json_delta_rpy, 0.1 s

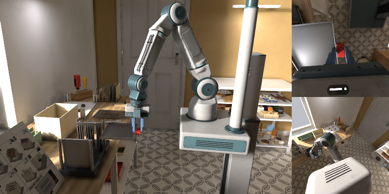R 364 199 171, 0 -1 -100, -100 -8 0, 25. Base. Camera 188 1160 623, 14 -95 -29, -99 -15 1

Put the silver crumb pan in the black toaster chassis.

{"arm": {"position": {"x": -0.4, "y": 0.5, "z": -13.0}, "grip": 0.00}}
